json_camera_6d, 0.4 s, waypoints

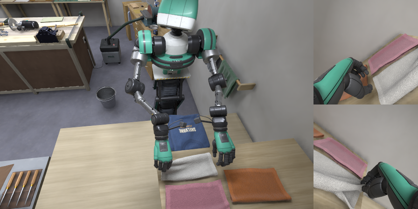R 44 283 695, 1 83 55, 11 55 -83, 0, tips 10 37 124, 21 49 125, 1 53 128, -13 47 122, -28 49 109. L 278 252 706, 1 84 54, -12 -53 84, 29, tips 15 -25 124, 21 -69 125, 4 -69 125, -13 -70 122, -28 -71 109. Base. Camera 1126, 2 -64 -77
{"right": {"position": [0.044, 0.283, 0.695], "rotation": [0.994, -0.070, 0.089, 0.113, 0.548, -0.829], "gripper": 0.000, "thumb": [0.010, 0.037, 0.124], "index": [0.021, 0.049, 0.125], "middle": [0.001, 0.053, 0.128], "ring": [-0.013, 0.047, 0.122], "little": [-0.028, 0.049, 0.109]}, "left": {"position": [0.278, 0.252, 0.706], "rotation": [-0.992, 0.078, -0.096, -0.123, -0.534, 0.837], "gripper": 0.029, "thumb": [0.015, -0.025, 0.124], "index": [0.021, -0.069, 0.125], "middle": [0.004, -0.069, 0.125], "ring": [-0.013, -0.070, 0.122], "little": [-0.028, -0.071, 0.109]}, "base": [0.000, 0.000, 0.000]}

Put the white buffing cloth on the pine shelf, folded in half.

{"right": {"position": [0.044, 0.283, 0.695], "rotation": [0.994, -0.070, 0.089, 0.113, 0.548, -0.829], "gripper": 0.000, "thumb": [0.018, 0.067, 0.111], "index": [0.019, 0.032, 0.118], "middle": [0.005, 0.040, 0.121], "ring": [-0.013, 0.049, 0.122], "little": [-0.027, 0.051, 0.109]}, "left": {"position": [0.278, 0.248, 0.703], "rotation": [-0.992, 0.078, -0.097, -0.123, -0.534, 0.837], "gripper": 0.041, "thumb": [0.015, -0.019, 0.124], "index": [0.021, -0.076, 0.125], "middle": [0.004, -0.076, 0.125], "ring": [-0.013, -0.077, 0.122], "little": [-0.028, -0.079, 0.109]}, "base": [0.000, 0.000, 0.000]}
